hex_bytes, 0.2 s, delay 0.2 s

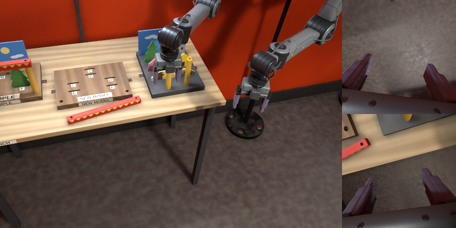R 33 832 952, -3 99 10, 98 1 21, 79. L 354 857 846, 0 100 0, 99 0 -14, 94. Base. Camera 1847, 5 74 68, 100 -6 0

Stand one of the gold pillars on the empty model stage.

8FC7E87DD8918D1545789800800800800800800000800800800
